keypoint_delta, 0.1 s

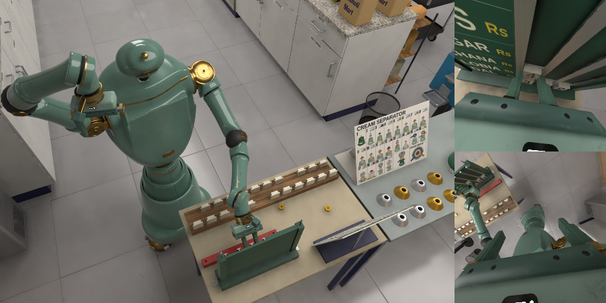R -353 732 640, 2 100 -5, -99 2 -13, 110. L 96 1253 484, 28 70 -66, -92 0 -39, 31. Base. Camera 1364, 0 79 61, 100 0 0

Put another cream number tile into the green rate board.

R500500500 L499521501511500504491500495 B500500500
